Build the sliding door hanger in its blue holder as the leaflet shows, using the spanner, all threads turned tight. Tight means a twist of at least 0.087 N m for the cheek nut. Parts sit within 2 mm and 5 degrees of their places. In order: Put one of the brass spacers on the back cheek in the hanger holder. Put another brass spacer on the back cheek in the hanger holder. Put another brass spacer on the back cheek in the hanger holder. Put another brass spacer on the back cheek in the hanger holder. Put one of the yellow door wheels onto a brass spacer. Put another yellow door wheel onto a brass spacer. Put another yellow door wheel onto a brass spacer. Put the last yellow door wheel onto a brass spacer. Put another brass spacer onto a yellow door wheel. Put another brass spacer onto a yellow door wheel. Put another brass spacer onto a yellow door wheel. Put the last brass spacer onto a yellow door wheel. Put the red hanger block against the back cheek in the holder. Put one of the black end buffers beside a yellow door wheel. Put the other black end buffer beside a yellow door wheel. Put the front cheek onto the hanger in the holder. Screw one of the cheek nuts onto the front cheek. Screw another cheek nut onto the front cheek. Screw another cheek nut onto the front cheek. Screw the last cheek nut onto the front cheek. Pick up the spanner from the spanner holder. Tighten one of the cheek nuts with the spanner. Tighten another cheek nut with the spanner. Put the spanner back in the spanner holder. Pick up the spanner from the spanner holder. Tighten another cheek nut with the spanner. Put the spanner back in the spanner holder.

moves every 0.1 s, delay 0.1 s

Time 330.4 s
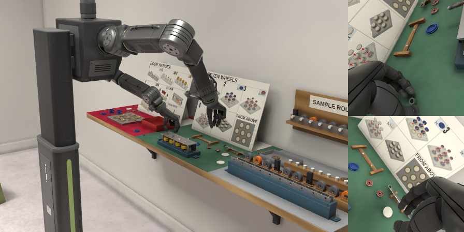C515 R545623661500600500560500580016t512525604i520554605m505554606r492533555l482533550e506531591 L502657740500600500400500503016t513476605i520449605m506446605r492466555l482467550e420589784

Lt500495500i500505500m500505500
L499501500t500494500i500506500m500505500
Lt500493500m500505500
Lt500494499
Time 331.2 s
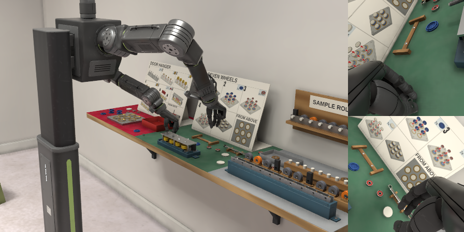C515 R545624661500600500560500580016t512525604i520554605m505554606r492533555l482533550e506531591 L502658741500600500400500502003t513471605i520457605m505453605r492466555l482467549e420590783

Ll500500498
hold
L499497500m500504498r500499498l500500498
L499492500
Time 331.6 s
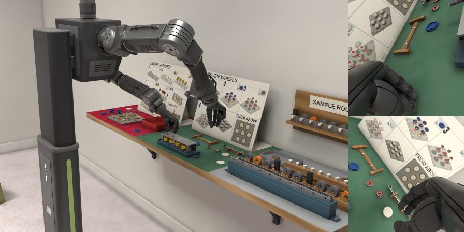C515 R545623661500600500560500580016t512525604i520554605m505554606r492533555l482533550e506531591 L502658740500600500400500502002t512470605i521457606m505454606r492466552l482467547e420590783

L499484500e501492507
L499476500e502489509
L498469500e502486511
L498466500e502486511
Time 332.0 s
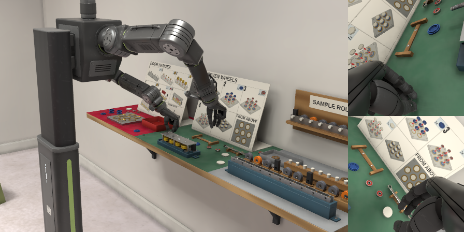C515 R545624661500600500560500580016t512525604i520554605m505554606r492533555l482533550e506531591 L502655740500600500400500502002t512470605i521457606m506453606r492465550l482467545e421588784

L499469500e502487510
L499475500t502491497m499505498r499499499l500499499
L499484501
hold
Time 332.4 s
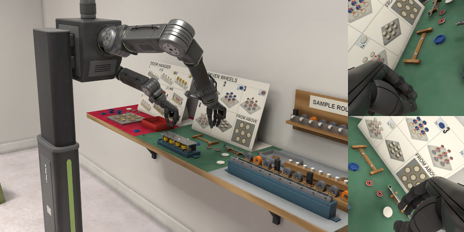C515 R545623661500600500560500580016t512525604i520554605m505554606r492533555l482533550e506531591 L502645741500600500400500502002t512469605i521457606m505453606r492465550l482467545e421585787

hold
hold
hold
hold
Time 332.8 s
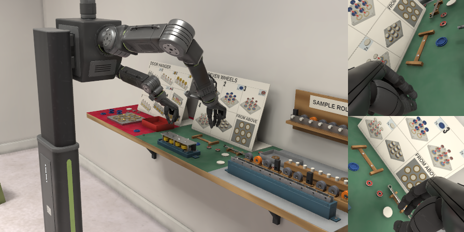C515 R545623661500600500560500580016t512525604i520554605m505554606r492533555l482533550e506531591 L502643741500600500400500502001t513469605i521457606m505454605r491465549l482466545e421584788

B500496500
Li498506498 B500488500
B500479500
L501499497501500500500 B500471500
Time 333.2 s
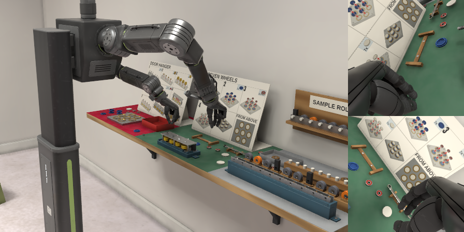C515 R546623660500600500560500580016t512525604i520554605m505554606r492533555l482533550e507531590 L503643740500600499400500502001t513469605i521457606m505454605r491465549l482466545e422584786

B500463500
B500456500
B500449500
B501444500
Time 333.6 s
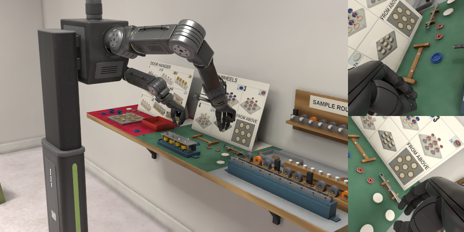C515 R555623648500600500560500580016t512525604i520554605m505554606r492533555l482533550e516531578 L512643728500600500400500502000t512469605i521457606m505454605r491465549l482466545e431584775

L499500499 B501440500
B500437500
B500435500
B500434500
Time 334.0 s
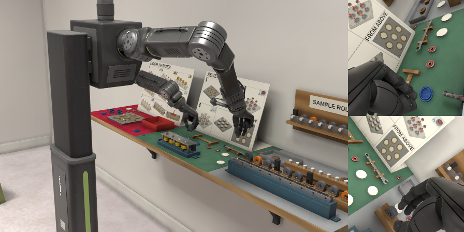C515 R569624629500600500560500580016t512525604i520554605m505554606r492533555l482533550e530531559 L526643708500600500400500502000t512469605i521457606m505454605r491465549l482466545e445584755

B500435500
B500436500
B501439500
B501443500
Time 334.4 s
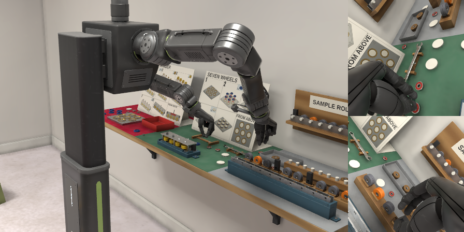C515 R585624607500600500560500580016t512525604i520554605m505554606r492533555l482533550e546531537 L542643686500600500400500502000t512469605i521457606m505454605r491465549l482466545e461584734

B500449500
B500455500
B500462500
B500470500
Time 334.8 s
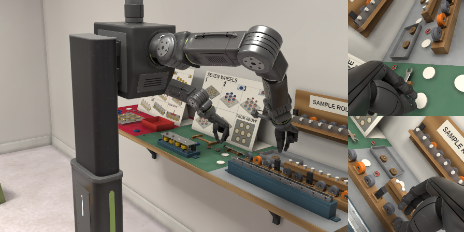C515 R598624589500600500560500580016t512525604i520554605m505554606r492533555l482533550e559531520 L555643669500600500400500502000t512469605i521457606m505454605r491465549l482466545e473584717

B500478500
B500487500
hold
hold
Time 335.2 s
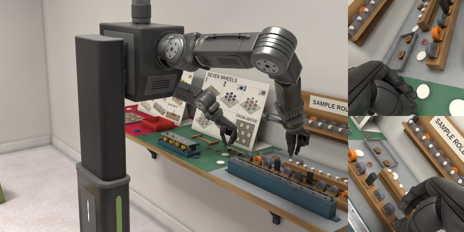C515 R604624581500600500560500580016t512525604i520554605m505554606r492533555l482533550e564531512 L561643661500600500400500502000t512469605i521457606m505454605r491465549l482466545e479584709

hold
hold
hold
hold
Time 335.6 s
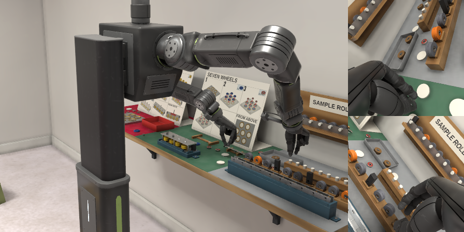C515 R603623582500600500560500580016t512525604i520554605m505554606r492533555l482533550e564531512 L560643661500600500400500502000t512469605i521457606m505454605r491465549l482466545e479584709

L499499500
hold
hold
hold
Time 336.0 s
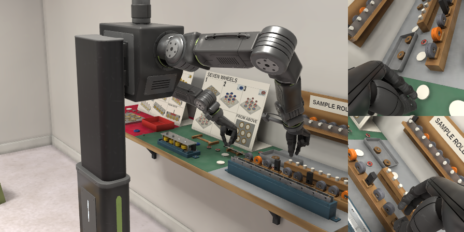C515 R604624582500600500560500580016t512525604i520554605m505554606r492533555l482533550e564531512 L561643661500600500400500502000t512469605i521457606m505454605r491465549l482466545e479584709

hold
L495498502500498500500t502493498
L489496505500495500500
L482494508500491500500
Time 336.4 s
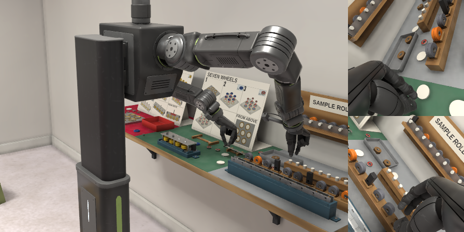C515 R604624582500600500560500580016t512525604i520554605m505554606r492533555l482533550e565531512 L561643661500600500400500502000t512469605i521457606m505454605r491465549l482466545e479584709

L476493511500488500500
L469491514500485500500
L462489517500482500500
L455487520500478500500
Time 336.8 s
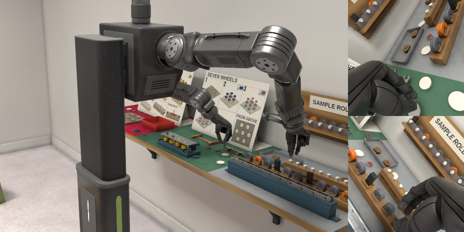C515 R604623582500600500560500580016t512525604i520554605m505554606r492533555l482533550e565531512 L555641664500600500400500491001t513469605i521457606m505454605r491465549l482466545e474585711

L448486523500474500500e459499511
L442490526500470500500e455498510
L438495528500469500500e454496509
L443501525500471500500e470482515
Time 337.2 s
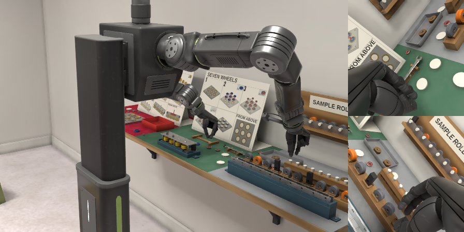C515 R604624582500600500560500580016t512525604i520554605m505554606r492533555l482533550e565531512 L540638671500600500406500467001t513469605i521457606m505454605r491465549l482466545e462585714

L451505521500475500500e502455526
L457508518500478500500e535431531
L459509519500479501500e557417527
L458510523501479502500e567417515
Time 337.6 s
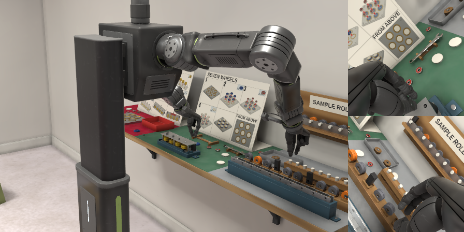C515 R603623582500600500560500580016t512525604i520554605m505554606r492533555l482533550e565531512 L525638677501600499418501442001t513469605i521457606m505454605r491465549l482466545e458575720

L461508524501481502500e561430504
L467506522502483502500e548449498
L477503517e531468496
Le518482497
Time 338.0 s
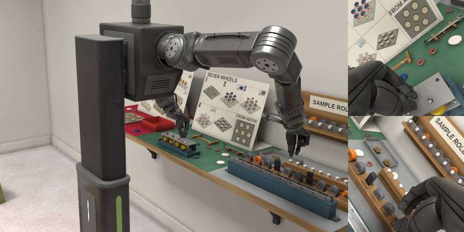C515 R604624582500600500560500580016t512525604i520554605m505554606r492533555l482533550e565531512 L514642683501600499431500427001t513469605i521457606m505454605r491465549l482466545e475554724

L494500505501497501500
L497500502
hold
hold
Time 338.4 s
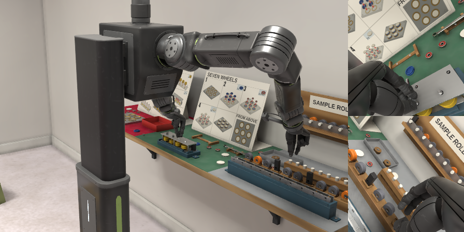C515 R604623582500600500560500580016t512525604i520554605m505554606r492533555l482533550e565531512 L511642685501600500436500423001t513469605i521457606m505454605r491465549l482466545e479550723

L498502500499500499500
L498503500498500498500e491506502
L498504500e486509504
L499504500499500498500e485511504
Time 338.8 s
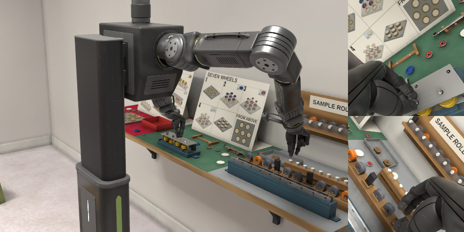C515 R604624582500600500560500580016t512525604i520554605m505554606r492533555l482533550e565531512 L511642685501600499436500423001t513469605i521457606m505454605r491465549l482466545e479551723

L498504500e487511503
L499504500e489510502
hold
hold
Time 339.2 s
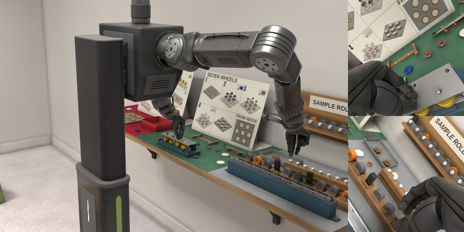C515 R604623582500600500560500580016t512525604i520554605m505554606r492533555l482533550e565531512 L511644685502600498436500423001t513469605i521457606m505455605r491465549l482466545e475554724

hold
hold
L498501500500503500500
L498501500500508500500e490500503
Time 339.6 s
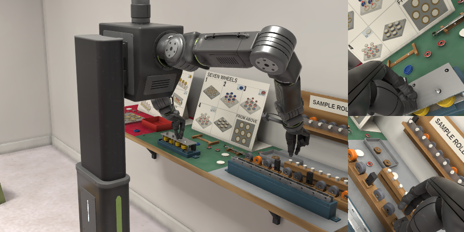C515 R604623582500600500560500580016t512525604i520554605m505554606r492533555l482533550e565531512 L511644685503600498436500423001t513469605i521457606m505455605r491465549l482466545e474555724

L498501500500517500500e478500506
L498501500500527500500e464499509
L498501500499543500500e446495511
L498501500500558500500e434492510
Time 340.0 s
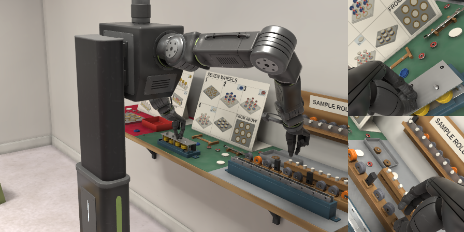C515 R604624582500600500560500580016t512525604i520554605m505554606r492533555l482533550e565531512 L511644685502600498423500436000t513469605i521457606m504455605r491465549l482466545e469555725

L498501501500567499500e433491506
L498500501500569499500e446489503
L498499501500561498500e468488501
L499499501499551498500t500493498m501502499e488485502
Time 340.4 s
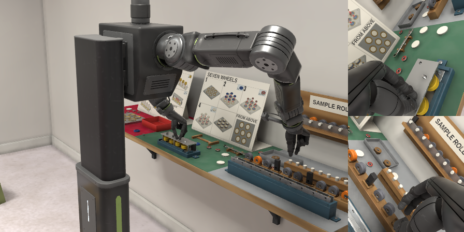C515 R603623582500600500560500580016t512525604i520554605m505554606r492533555l482533550e565531512 L511644685499600497400499497000t513469605i521457606m504455605r491465549l482466545e451552728

L500499500499540498500
L500500500499532499500
L499500500500527499500e519484502
L499500500500523500500t501492498i498504499
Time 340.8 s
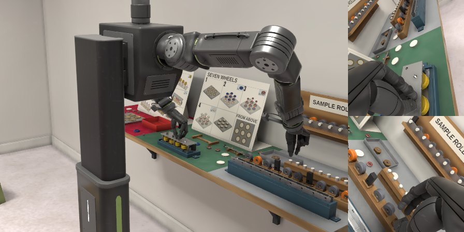C515 R604623582500600500560500580016t512525604i520554605m505554606r492533555l482533550e565531512 L511644685499600497408500539001t512469605i521457606m505454605r491465549l482466545e449547729

L499500500500520500500
L499500500500517500500
L499500500500515500500
L499500500500514500500e509497500
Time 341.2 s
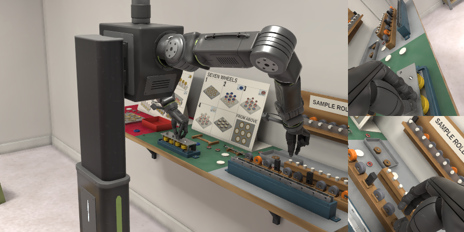C515 R604623582500600500560500580016t512525604i520554605m505554606r492533555l482533550e565531512 L511644685498600497418500558001t512469605i520457606m506454605r491465549l482466545e454544729

L499500500500514500500e495506500
L499500500499515500500
L499500500499517499500
L499500499498520499500e481527497
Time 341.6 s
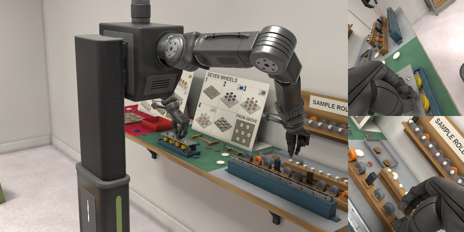C515 R604624581500600500560500580016t512525604i520554605m505554606r492533555l482533550e565531512 L511644686498600499427499569001t513468605i521456606m506454605r491465549l482466545e454545729

L499500499499523499500e484525497
L499500499499526500500
L499500500500531500500
L499500500500538500500
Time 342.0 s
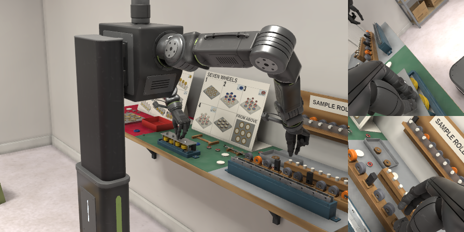C515 R603623582500600500560500580016t512525604i520554605m505554606r492533555l482533550e565531512 L511644685498600498446500584001t513469605i520457606m506454605r491465549l482466545e449552728

L499500500500549500500
L499500500500559500500e543511495
L500500499500568500500
L500500499500574500500e562505489
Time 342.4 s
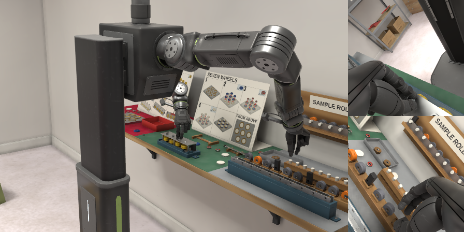C515 R604623582500600500560500580016t512525604i520554605m505554606r492533555l482533550e565531512 L511644685497600500493500600001t512469605i520457606m506454605r491465549l482466545e455556727

L500500499500576500500e565499486
L499500500500578501500e567495482
L499500500500578501500e568488478
L499500500501578501500e568479474
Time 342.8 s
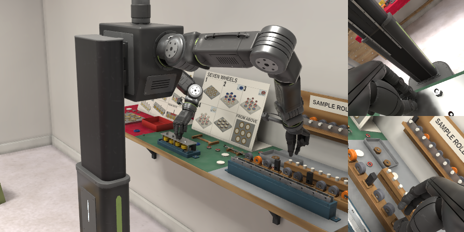C515 R604623582500600500560500580016t512525604i520554605m505554606r492533555l482533550e565531512 L511644685499600501566500575001t513470605i520457606m506455605r491465549l482466545e473557724

L499500500501578500500e564477471
L499500500502578500500e557475470
L499500500502578500500e554475466
L499499500502573500500
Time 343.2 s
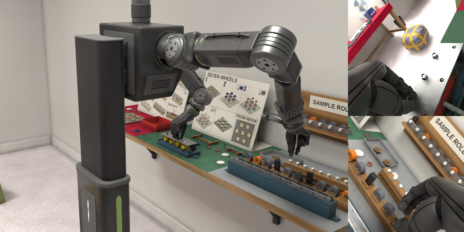C515 R604624582500600500560500580016t512525604i520554605m505554606r492533555l482533550e565531512 L511644685500600502600500504001t513469605i520457606m506455605r491465549l482466545e492550716

L499499500501554501500
Le518492485
hold
hold
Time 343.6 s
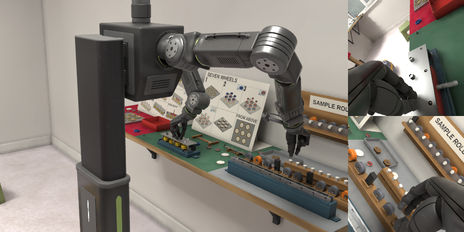C515 R604624582500600500560500580016t512525604i520554605m505554606r492533555l482533550e565531512 L511644685501600502587500451001t513469605i520457606m506454605r491465549l482466545e502545708

hold
hold
L499500501500499500500t501494498i499502499
L498499501499497500500t500498500i500501500m500501500
L498498501498492500500t500501500i500499500m500499500
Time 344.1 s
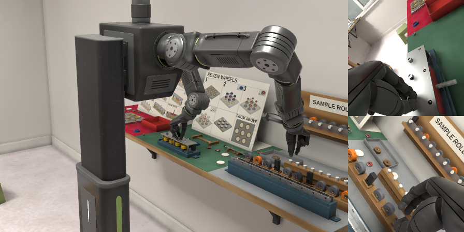C515 R604624582500600500560500580016t512525604i520554605m505554606r492533555l482533550e565531512 L511644685501600503586501449001t513469605i520457606m506454605r491465549l482466545e503544707

L498497501498487500500t500501500i500498501m500498500
L498495501498477500500t500502500i500497501m500498500
L498493500498466500500t500502500i500496501m500497500
L498492500499450500500t500505499i499493499m500494499r500500501l500500501e477502518
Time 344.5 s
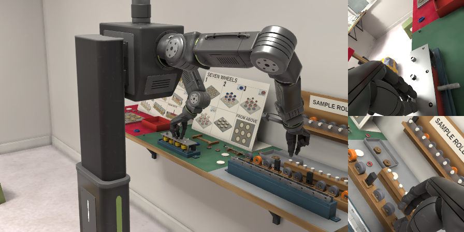C515 R604624582500600500560500580016t512525604i520554605m505554606r492533555l482533550e565531512 L511644685500600501591500459006t512472606i521455607m506452606r491465549l482466545e501544710

L498492500499438500500t500506499i500492499m500492500l500501503e469504522
L499494500500429500500t500504499i500489499m500495500r500500503e461506525
L499496500499425500500t500501499i500495499l500501503e453509527
L499499500499423500500t500499500l501500503e441517528
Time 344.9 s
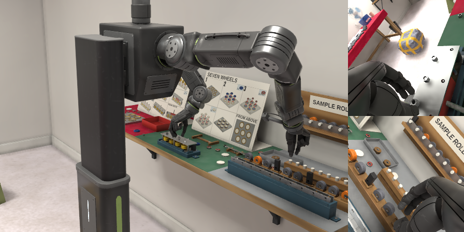C515 R604623582500600500560500580016t512525604i520554605m505554606r492533555l482533550e565531512 L511641685500600500599500515019t512477605i520446606m506445605r491465551l482467547e493545716

L499499501499422500500r500500502l501500501e431520527
L499500501500422500500l501500501
L499499502500422500500l500500501
L499499501500422499500r500501501
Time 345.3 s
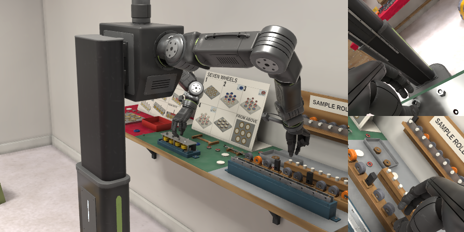C515 R604624582500600500560500580016t512525604i520554605m505554606r492533555l482533550e565531512 L511641685500600500557500582019t512476605i520445605m506445605r491465554l482467549e475550724

L499499501499422499500
L499499500499423499500e435503504
L499499500499425499500r500501501e440505500
L499499499499430499500e448507497
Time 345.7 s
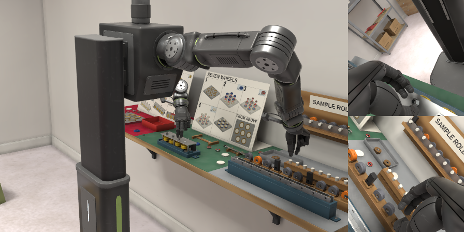C515 R604623582500600500560500580016t512525604i520554605m505554606r492533555l482533550e565531512 L511641685499600501480498598018t512476605i520445605m506445605r491466555l482467550e455551728

L499498497499437498500e448518492
L500497496498441497500
L500498497499440497500
L500499500500436497500
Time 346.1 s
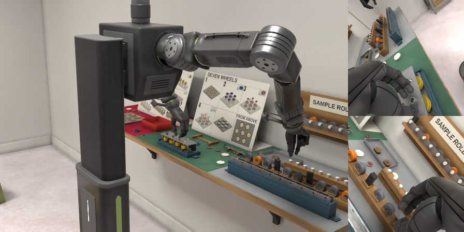C515 R603623582500600500560500580016t512525604i520554605m505554606r492533555l482533550e565531512 L510642685497600501422497562018t512476605i520445605m506445605r491466555l482467550e439556727

L501501502501431497500
L502503503502426497500
L503504502502423496500
L502505501502423496500
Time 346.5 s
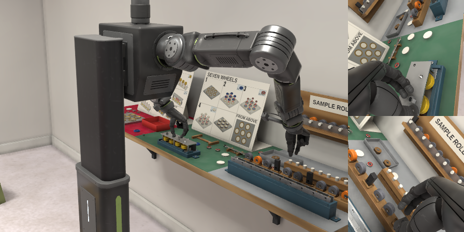C515 R603623582500600500560500580016t512525604i520554605m505554606r492533555l482533550e565531512 L510643685496600499400496499018t512476605i520445605m506445605r491466555l482467550e430567722

L501503500502439496500
L500501499502461497500
hold
hold
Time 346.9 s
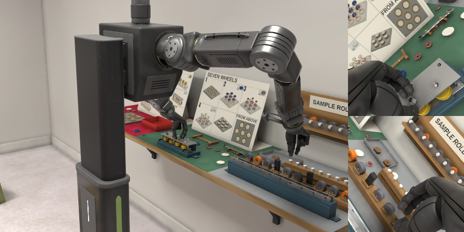C515 R604623582500600500560500580016t512525604i520554605m505554606r492533555l482533550e565531512 L511644685500600499423499436018t512476605i520445605m506445605r491466555l482467550e433581715

hold
hold
L499500499500501500500t500498500i500501500m500502500
L499500499500503500500t500495500i500504500m500505500
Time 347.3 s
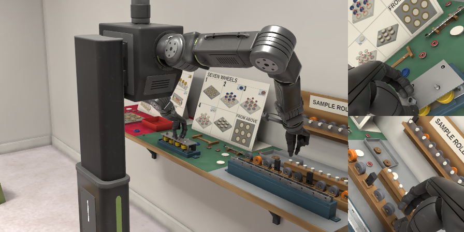C515 R604623582500600500560500580016t512525604i520554605m505554606r492533555l482533550e565531512 L511644685500600500427500432018t512476605i520445605m506445605r491466555l482467550e434583714

L499500500500505500500t500495500
L499500500500506500500t500495500i500504500m500505500
L499500500500509500500t500495500i500504500m500505500
L499499500500513500500t500500499i500504500m500505500
